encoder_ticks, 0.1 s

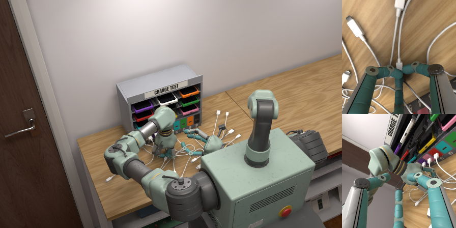R joints 39 34 -82 139 -17 -72 -87, 436 11 171, 82 57 0, 0 0 -100, 44, tips 0 -30 147, 26 15 147, -26 15 147. L joints 70 19 -82 85 106 -109 -6, 524 69 3, 0 0 -100, 27 96 0, 4, tips 0 17 133, 0 0 128, -12 -6 133. Torso joints 393. Base. Camera -544 495 1253, 69 -30 -66, -42 -91 -3
2487,2440,1120,3630,1860,1231,1055,44,0,-30,147,26,15,147,-26,15,147,2849,2268,1114,3019,3254,813,1981,4,0,17,133,0,0,128,-12,-6,133,393,0,0,2048

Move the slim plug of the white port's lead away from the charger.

2488,2440,1121,3629,1861,1231,1055,44,0,-30,147,26,15,147,-26,15,147,2845,2268,1113,3016,3251,815,1979,4,0,16,133,1,0,132,-10,-6,132,393,0,0,2048
